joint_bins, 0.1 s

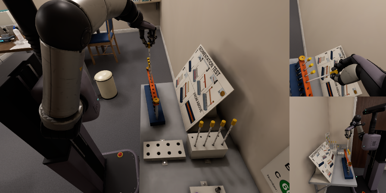R joints 156 6 69 95 -58 -58 60, 390 164 1173, 3 1 -100, 92 39 4, 4, tips 13 30 104, 20 46 105, 5 47 105, -8 36 47. Torso joints 737. Base. Camera 310 -466 1437, 4 74 -67, 99 -14 -9

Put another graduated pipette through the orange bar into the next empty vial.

128 127 124 135 124 136 135 0 128 128 128 128 128 128 128 128 128 128 128 128 128 128 128 128
